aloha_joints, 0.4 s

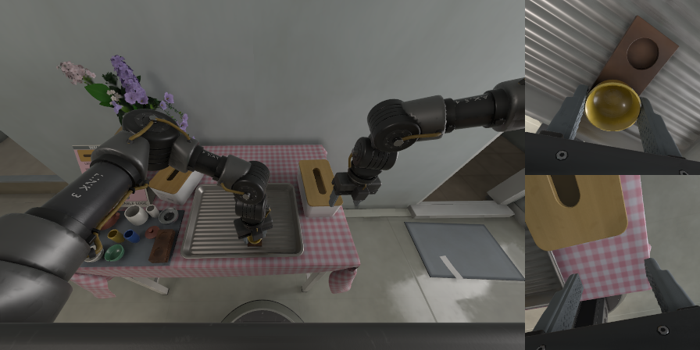R joints 107 35 -122 120 -64 1 -11, 451 -257 162, 0 0 -100, 4 -100 0, 68. L joints 83 0 -116 104 -66 -12 33, 392 27 33, 0 0 -100, 35 -94 0, 53. Torso joints 736. Base. Head 0 50. Camera 127 0 678, 64 0 -77, 0 -100 0
[1.454, 0.007, -2.017, 1.812, -1.156, -0.215, 0.567, 0.48, 1.861, 0.619, -2.133, 2.094, -1.116, 0.020, -0.197, 0.62, 0.736, 0.000, 0.000, 0.000, 0.000, 0.871]

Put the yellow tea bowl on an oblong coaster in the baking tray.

[1.455, 0.006, -2.016, 1.815, -1.158, -0.214, 0.570, 0.61, 1.861, 0.619, -2.133, 2.094, -1.116, 0.020, -0.197, 0.62, 0.736, 0.000, 0.000, 0.000, 0.001, 0.872]
